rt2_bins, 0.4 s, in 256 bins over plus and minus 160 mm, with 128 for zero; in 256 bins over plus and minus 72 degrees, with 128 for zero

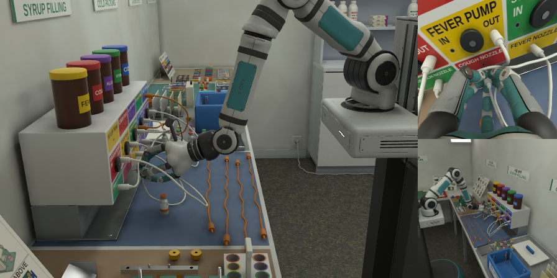R 703 122 919, 92 -12 -37, -39 -29 -87, 8, tips 0 -12 144, 11 -4 146, 8 9 145, -8 10 146, -12 -4 146. Base. Camera 497 1192 1375, 2 -94 -33, -100 -2 -2

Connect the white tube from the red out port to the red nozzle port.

0 132 127 129 128 127 129 227 128 128 128 128 128 128 128 128 128 128 128 128 128 128 128 128 128 128
